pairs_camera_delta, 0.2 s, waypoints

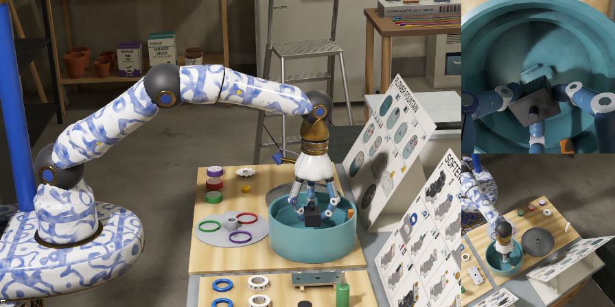R 187 133 1752, 1 93 36, 87 -19 46, 36, tips 0 -28 146, 21 12 145, -23 12 146. Base. Camera 879, -5 -92 -38

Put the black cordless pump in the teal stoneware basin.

position x=+0 y=+21 z=+9 rotation rx=+0.0 ry=+0.0 rz=-0.1 grip=-15 thumb thumb_x=+0 thumb_y=+21 thumb_z=-8 index index_x=-20 index_y=-14 index_z=-12 middle middle_x=+23 middle_y=-17 middle_z=-14 | base forward=+0 left=+0 turn_left=+0.0
